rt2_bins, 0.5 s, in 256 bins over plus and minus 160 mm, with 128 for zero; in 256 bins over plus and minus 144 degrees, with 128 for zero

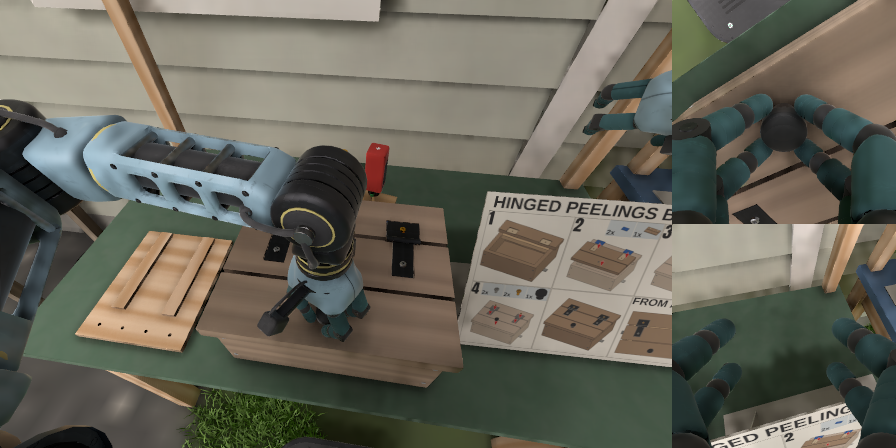R 557 -343 362, 77 -18 -62, -22 -98 1, 65, tips 19 -41 131, 19 41 131, -19 41 131, -19 -41 131. L 304 47 184, 0 0 -100, 52 85 0, 14, tips 18 15 131, 19 -16 131, -19 -16 131, -19 16 131. Base. Head 8 49. Camera 130 9 578, 65 9 -76, 14 -99 0

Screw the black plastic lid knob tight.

0 128 128 128 128 128 128 104 128 128 128 128 128 128 128 128 128 128 128 128 128 128 127 128 128 94 255 128 124 127 128 134 126 128 134 126 128 122 126 128 128 128 128 128
